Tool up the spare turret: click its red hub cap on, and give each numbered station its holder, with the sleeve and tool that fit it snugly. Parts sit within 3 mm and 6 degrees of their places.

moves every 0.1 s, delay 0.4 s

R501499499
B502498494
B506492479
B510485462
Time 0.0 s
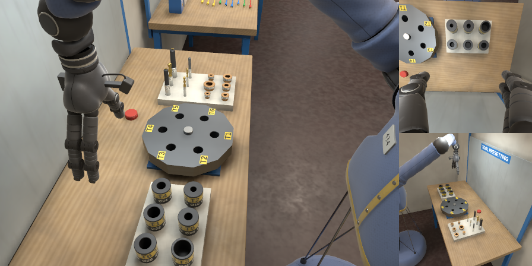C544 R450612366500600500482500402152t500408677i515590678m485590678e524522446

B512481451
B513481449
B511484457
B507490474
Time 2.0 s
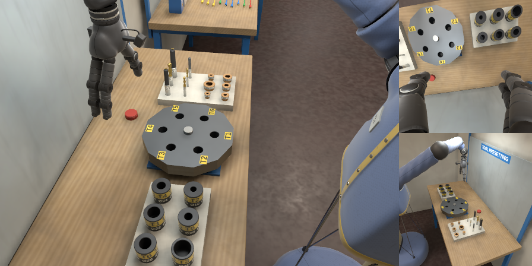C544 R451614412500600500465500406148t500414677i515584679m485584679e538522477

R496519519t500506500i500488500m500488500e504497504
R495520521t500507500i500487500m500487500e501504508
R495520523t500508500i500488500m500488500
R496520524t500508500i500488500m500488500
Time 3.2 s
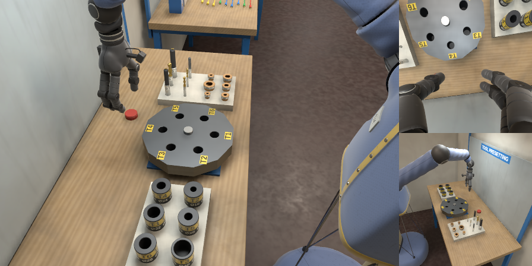C544 R445638437501600499465499406074t500446677i515542678m485542678e541526487

R495518525t500502500i500499500m500499500
R495518524t500506499i500496499m500496499
R495518524t500502500i500502500m500502500
R495518524
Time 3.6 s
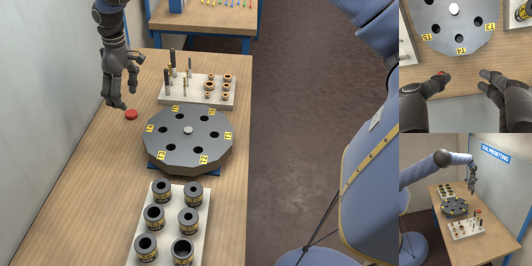C544 R443647448501600499465499406057t500458677i515538678m485538678e540532492

R495519524
R495519523501500501500
R495520522
R496521522
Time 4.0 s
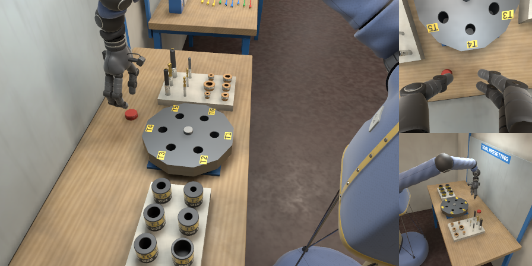C544 R440655459501600499465499406053t500461676i515537677m485537677e539537497

R496521522
R496521520e495522509
R496521518e494528511
R497520515e494526509
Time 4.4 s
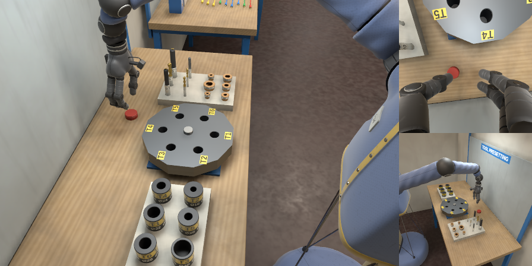C544 R438664469500600500465500406055t500461676i515538678m485538678e538544501

R498519511
R498517508
R500515505
R500512503
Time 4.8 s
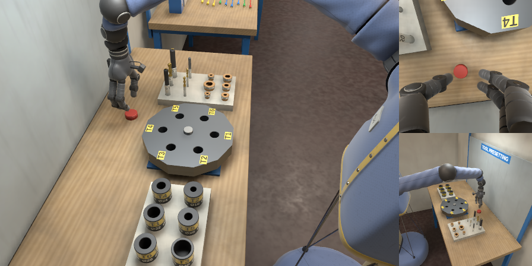C544 R436674478500600500465500406055t500461676i515538678m485538678e537552505

R501509501
R501506500
R501503499
R500501499
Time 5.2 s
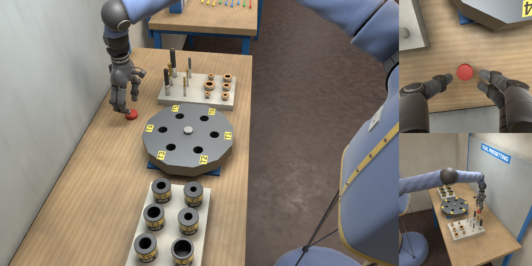C544 R435681481500600500465500406055t500461676i515538678m485538678e536557506

hold
hold
hold
hold
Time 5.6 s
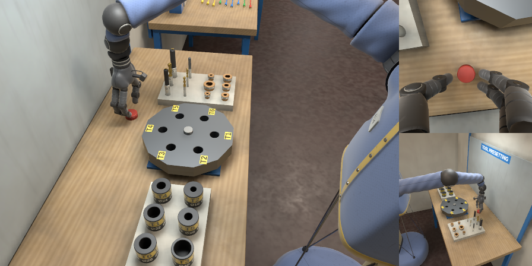C544 R435683481500600500465500406055t500461676i515538678m485538678e536558507

R501498498
R502497498
R502497498
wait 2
R500501499
R500504500
